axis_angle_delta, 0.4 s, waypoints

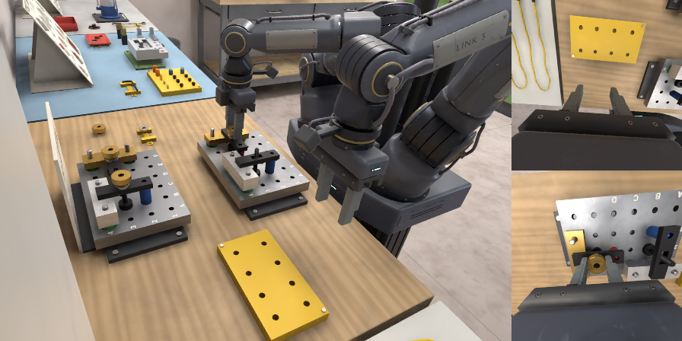R 380 -110 101, 0 0 -100, -2 100 0, 32. L 389 280 172, 0 0 -100, 0 -100 0, 50. Base. Camera 733 600 540, -42 -70 -57, -88 46 8

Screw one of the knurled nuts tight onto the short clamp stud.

right position: 0.0 0.1 0.1; rotation: -0.06 0.12 -0.99 0.4; gripper: 4.2
left position: 0.0 0.0 0.0; rotation: 0.47 0.88 -0.07 0.2
base: 0.0 0.0 0.0
